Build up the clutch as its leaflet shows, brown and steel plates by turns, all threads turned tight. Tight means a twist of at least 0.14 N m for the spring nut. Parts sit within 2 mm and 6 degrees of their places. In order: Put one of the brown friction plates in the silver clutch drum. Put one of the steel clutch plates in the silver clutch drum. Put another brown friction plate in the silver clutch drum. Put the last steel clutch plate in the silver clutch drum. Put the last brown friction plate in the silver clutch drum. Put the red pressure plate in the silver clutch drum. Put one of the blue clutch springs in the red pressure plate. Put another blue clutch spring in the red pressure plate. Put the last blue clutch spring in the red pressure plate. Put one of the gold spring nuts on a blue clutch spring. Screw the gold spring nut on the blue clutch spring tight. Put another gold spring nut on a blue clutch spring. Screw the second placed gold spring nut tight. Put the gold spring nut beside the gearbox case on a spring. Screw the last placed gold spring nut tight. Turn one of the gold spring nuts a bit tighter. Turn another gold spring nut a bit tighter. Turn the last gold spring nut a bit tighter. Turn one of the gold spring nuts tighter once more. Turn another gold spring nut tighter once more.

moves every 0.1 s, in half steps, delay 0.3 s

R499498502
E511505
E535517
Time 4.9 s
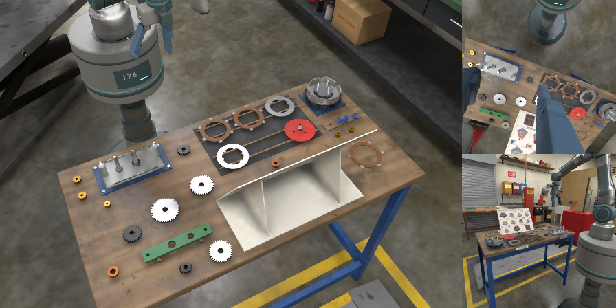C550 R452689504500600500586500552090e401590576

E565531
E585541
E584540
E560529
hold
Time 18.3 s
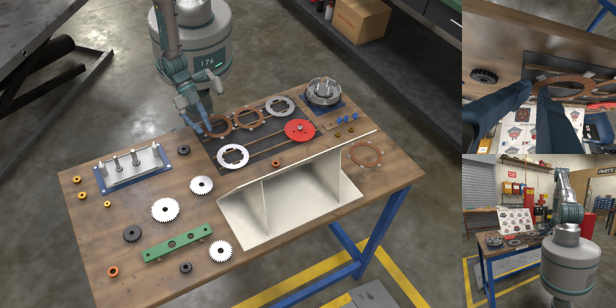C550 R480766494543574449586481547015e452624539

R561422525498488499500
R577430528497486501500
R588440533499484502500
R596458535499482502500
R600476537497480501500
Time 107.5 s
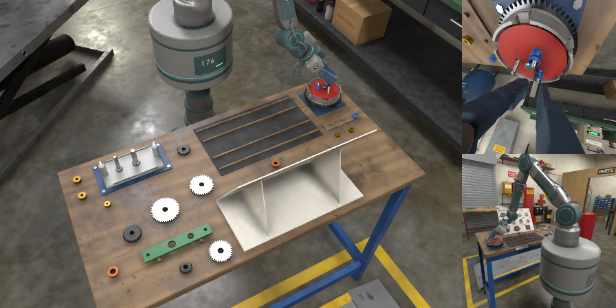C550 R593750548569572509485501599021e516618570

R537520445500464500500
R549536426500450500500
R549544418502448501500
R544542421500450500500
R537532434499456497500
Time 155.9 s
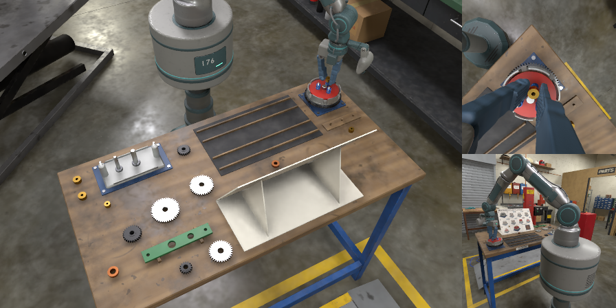C550 R590755545501600500582499442018e529624578

R494496502500504500500
R494496502501508502500
R494496502501506502500
hold
hold
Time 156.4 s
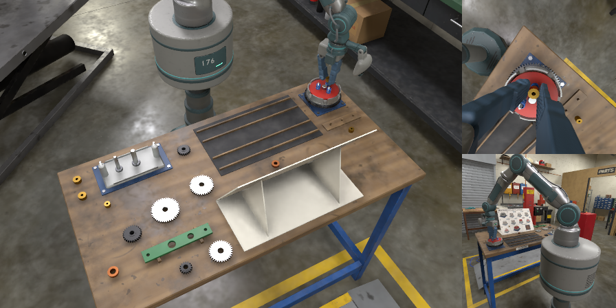C550 R590755544501600500575499434018e529624578

R494496503499516501500
R493496501500532500500
R493496502500532500500
R493496502502522501500
R493496502502510501500
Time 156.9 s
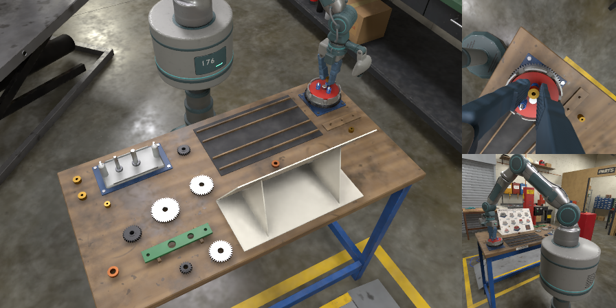C550 R590755544501600500570499428018e529624578

R493496503500504500500
hold
hold
R497496501500500500500
hold
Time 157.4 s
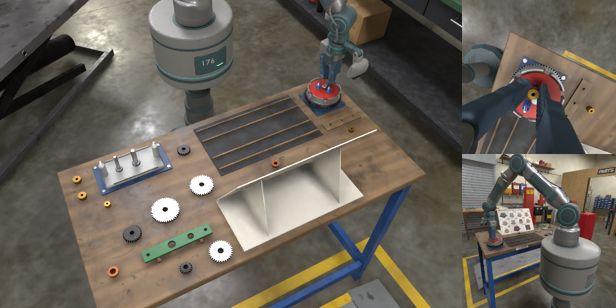C550 R590755544501600500556499417018e529624578

hold
hold
R497496501500500500510
R497496501500500500506
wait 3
R496486502
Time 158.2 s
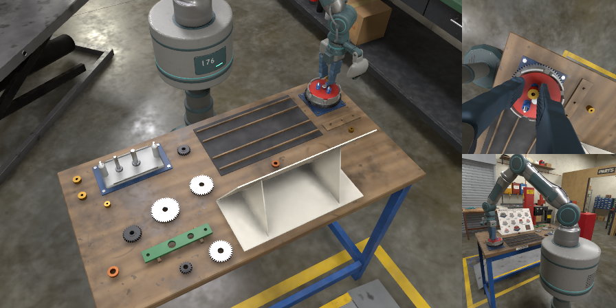C550 R590755544501600500556499417025e529624578

R496470499
R498452496499498502500
R501442491497496505503
R507456476490490508500
R512478458483484515500
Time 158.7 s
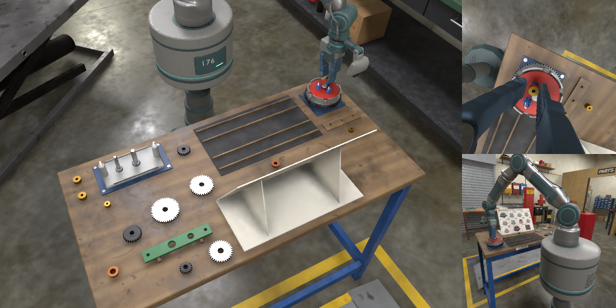C550 R590751544501600500556499417024e528622579

R522498429472476524500
R531508405462468529500
R537522394455462533500
R538534391455462534500
R537550393455462534500
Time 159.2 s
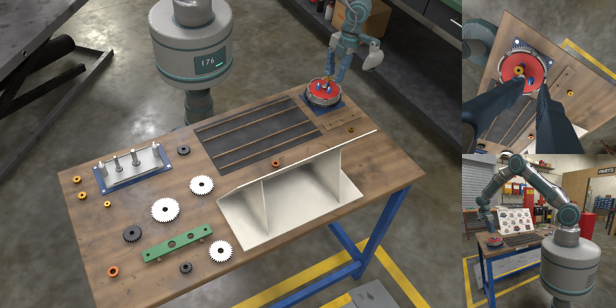C550 R594744531488598483569495428027e531625580

R537560399456462531500
R532552420463468524500
R521536443473478517500
R509516467483488510500
hold
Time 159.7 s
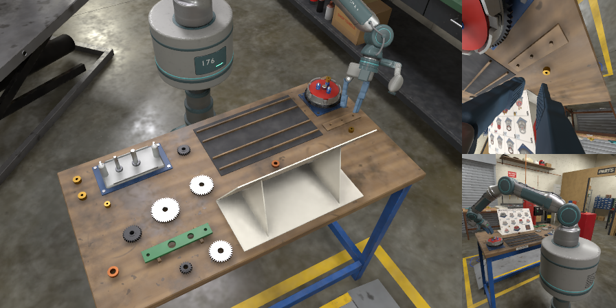C550 R605757504474577442590498457027e547653576

R497498499497498499500
hold
hold
hold
hold
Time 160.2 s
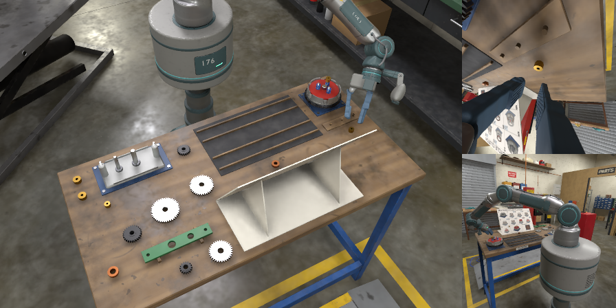C550 R607760498474570433593500464027e550665575

R496514495
R494532490
R494538490
R496532495
R496524500
R496516501
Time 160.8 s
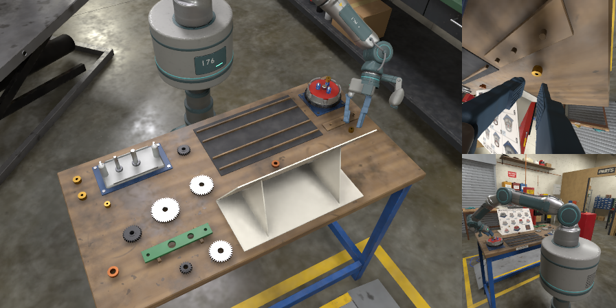C550 R607765496474570433593500464027e551668574

hold
hold
R496496501500500500473
hold
hold
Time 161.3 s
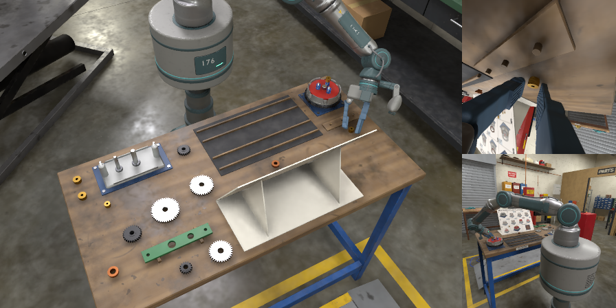C550 R607771496475570433593500464027e551673574

hold
hold
hold
hold
hold
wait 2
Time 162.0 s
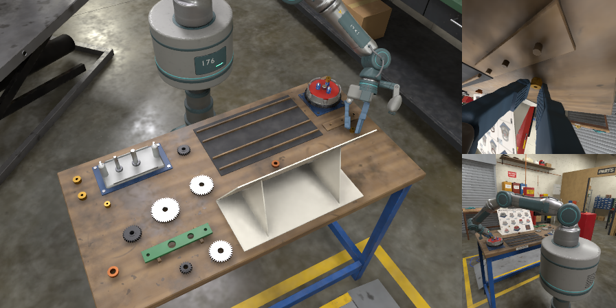C550 R607771496474570433593500464018e551673574

hold
R496496500
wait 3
R497468503502498499500
R494442507506494498500
R489434517523482498500
R484444527540470498500
R483452534548462492500
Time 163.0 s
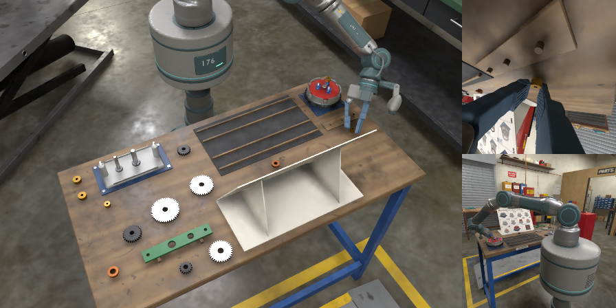C550 R607769496475570433594500465018e551671574

R483462538547460488500
R483464543540456483500
R485462543535454476500
R482458544522454470500
R481456543510456469500
